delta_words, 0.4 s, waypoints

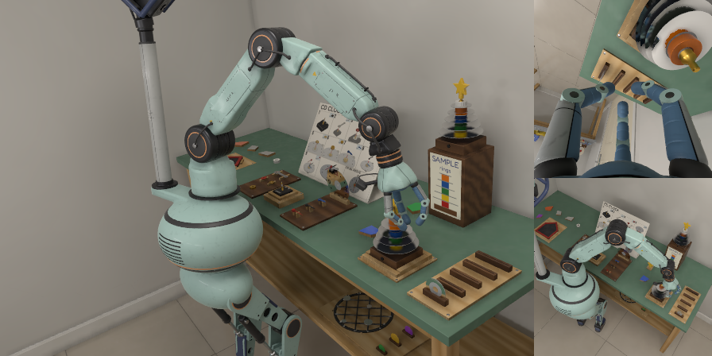R 265 585 1001, 19 95 -23, 83 -3 56, 28, tips 0 -22 146, 19 11 147, -19 11 147. Base. Camera 742, -6 39 92, 99 15 0

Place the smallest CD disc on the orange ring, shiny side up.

R right 17 down 73 near 84 tipnear 5 cw 3 close 1t500500500i500500501m500500500 B500500500
